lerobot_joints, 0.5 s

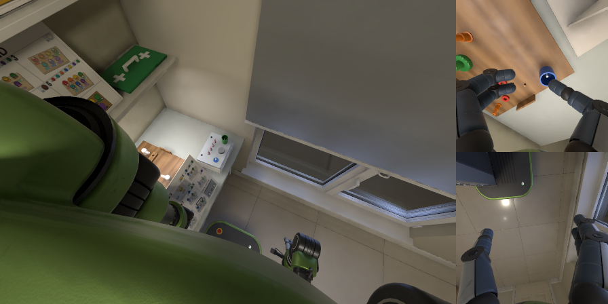R joints -1 -38 112 0 -108 1, 152 -219 119, 11 0 -99, 99 0 11, 126, tips 0 -75 146, 12 74 147, -12 74 147. L joints 91 -6 90 -28 -108 -50, 27 516 119, 2 5 -100, -72 -70 -5, 48, tips 0 33 130, 12 -32 131, -12 -31 131. Torso joints 833. Base. Head 25 62. Camera 88 28 1040, 43 20 -88, 42 -91 0
{"right_j1.pos": -0.7, "right_j2.pos": -38.0, "right_j3.pos": 112.4, "right_j4.pos": 0.3, "right_j5.pos": -108.1, "right_j6.pos": 0.5, "right_grip.pos": 100, "right_thumb_x.pos": 0.0, "right_thumb_y.pos": -74.9, "right_thumb_z.pos": 145.6, "right_index_x.pos": 11.5, "right_index_y.pos": 73.7, "right_index_z.pos": 146.7, "right_middle_x.pos": -11.5, "right_middle_y.pos": 73.7, "right_middle_z.pos": 146.7, "left_j1.pos": 91.3, "left_j2.pos": -6.1, "left_j3.pos": 90.2, "left_j4.pos": -28.4, "left_j5.pos": -108.5, "left_j6.pos": -50.1, "left_grip.pos": 38, "left_thumb_x.pos": 0.0, "left_thumb_y.pos": 33.1, "left_thumb_z.pos": 129.5, "left_index_x.pos": 11.5, "left_index_y.pos": -31.8, "left_index_z.pos": 130.6, "left_middle_x.pos": -11.5, "left_middle_y.pos": -31.3, "left_middle_z.pos": 130.5, "t1.pos": 833.5, "forward.pos": 0.0, "left.pos": 0.0, "turn_left.pos": 0.0, "pan.pos": 25.0, "tilt.pos": 62.0}

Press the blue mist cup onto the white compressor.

{"right_j1.pos": -0.7, "right_j2.pos": -38.0, "right_j3.pos": 112.4, "right_j4.pos": 0.3, "right_j5.pos": -108.2, "right_j6.pos": 0.5, "right_grip.pos": 100, "right_thumb_x.pos": 0.0, "right_thumb_y.pos": -74.8, "right_thumb_z.pos": 145.6, "right_index_x.pos": 11.5, "right_index_y.pos": 73.6, "right_index_z.pos": 146.8, "right_middle_x.pos": -11.5, "right_middle_y.pos": 73.6, "right_middle_z.pos": 146.8, "left_j1.pos": 101.1, "left_j2.pos": -0.7, "left_j3.pos": 77.0, "left_j4.pos": -26.6, "left_j5.pos": -106.4, "left_j6.pos": -42.7, "left_grip.pos": 38, "left_thumb_x.pos": 0.0, "left_thumb_y.pos": 33.3, "left_thumb_z.pos": 129.6, "left_index_x.pos": 11.5, "left_index_y.pos": -31.6, "left_index_z.pos": 130.6, "left_middle_x.pos": -11.5, "left_middle_y.pos": -31.4, "left_middle_z.pos": 130.5, "t1.pos": 833.5, "forward.pos": 0.0, "left.pos": 0.0, "turn_left.pos": 0.0, "pan.pos": 25.0, "tilt.pos": 62.0}
